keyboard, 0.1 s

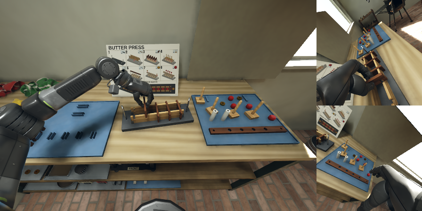R 462 239 172, 0 100 0, 10 0 100, 96, tips 15 -12 123, 21 106 124, 4 106 125, -13 107 122, -28 104 102. L -67 386 384, 4 100 0, -98 4 -21, 3, tips 15 -36 124, 24 -53 126, 7 -55 125, -10 -43 56, -22 -42 51. Base. Head 6 37. Camera 498, -1 71 70, 100 2 0

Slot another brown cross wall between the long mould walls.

L> f2 x3
